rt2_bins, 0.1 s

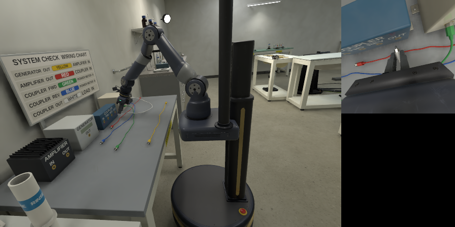R 597 -109 52, 43 0 -90, 1 -100 0, 13. Base. Camera 80 922 444, 15 -91 -38, -99 -11 -10

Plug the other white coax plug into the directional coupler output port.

0 129 126 128 128 128 128 255 128 128 128
